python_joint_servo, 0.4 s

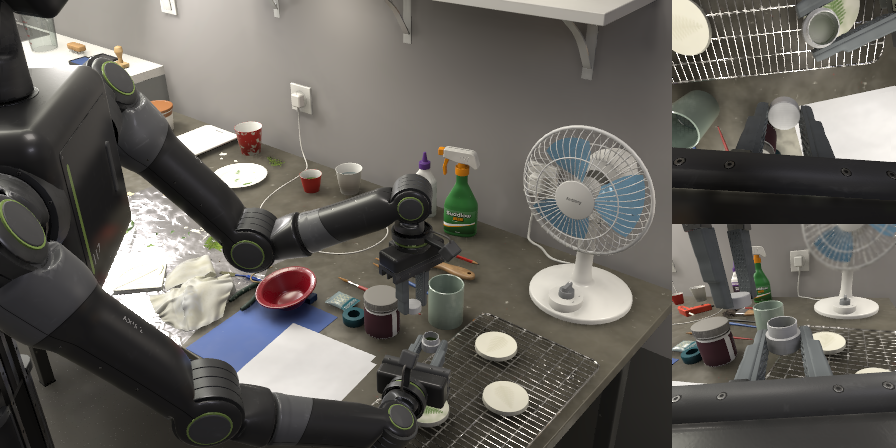R joints 31 -9 36 102 -54 60, 614 91 127, 43 91 -1, 91 -43 0, 30. L joints 37 0 76 3 -111 134, 591 168 164, 0 -1 -100, -83 -56 0, 31. Torso joints 804. Camera 462 -904 945, 0 87 -50, 100 -3 -5
right.servo_j([0.547, -0.158, 0.622, 1.777, -0.943, 1.052])
right.gripper.move(0.030)
left.servo_j([0.652, 0.002, 1.320, 0.058, -1.940, 2.338])
left.gripper.move(0.031)
torso.move(0.804)

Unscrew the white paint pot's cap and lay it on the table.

right.servo_j([0.548, -0.158, 0.621, 1.778, -0.943, 1.051])
right.gripper.move(0.000)
left.servo_j([0.592, 0.056, 1.323, 0.095, -1.890, 2.007])
left.gripper.move(0.001)
